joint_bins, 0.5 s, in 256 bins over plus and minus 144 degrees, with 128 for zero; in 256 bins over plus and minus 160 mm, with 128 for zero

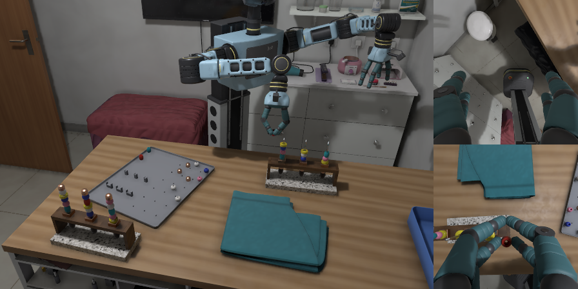R joints 111 59 -100 106 -102 98 6, 514 -328 1066, 27 -32 -91, -79 -61 -1, 0, tips 19 -6 131, 19 7 130, -19 15 131, -19 -14 131. L joints 113 27 -95 63 -74 105 -54, 562 185 1140, 0 0 -100, 0 -100 0, 112, tips 19 66 131, 19 -66 131, -19 -66 131, -19 66 131. Torso joints 691. Base. Camera 1226 -1138 1657, -67 53 -52, 62 78 0

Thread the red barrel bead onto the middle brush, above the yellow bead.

126 118 127 118 125 121 118 0 128 128 128 128 128 128 128 128 128 128 128 128 128 128 128 128 128 128 128 255 128 128 128 128 128 128 128 128 128 128 128 128 128 128 128 128
